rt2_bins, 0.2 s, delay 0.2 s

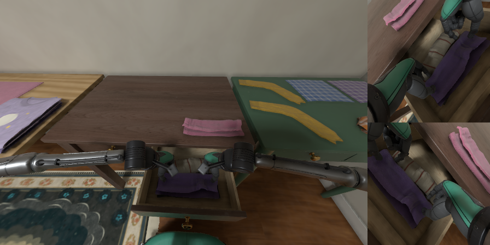R 391 -85 692, -28 0 -96, 90 36 -26, 16, tips 15 25 124, 15 68 125, 7 43 74, -10 40 66, -22 39 60. L 384 87 696, -27 -1 -96, -89 38 24, 16, tips 15 -25 124, 15 -69 125, 7 -43 74, -10 -41 66, -21 -39 60. Base. Head 3 32. Camera 195 5 1195, 69 4 -72, 5 -100 -1

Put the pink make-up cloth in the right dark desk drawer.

0 127 128 144 128 128 128 213 128 128 128 128 128 128 128 128 128 128 128 128 128 128 128 127 128 144 130 130 126 213 128 128 128 128 128 128 128 128 128 128 128 128 128 128 128 128 128 128 128 128
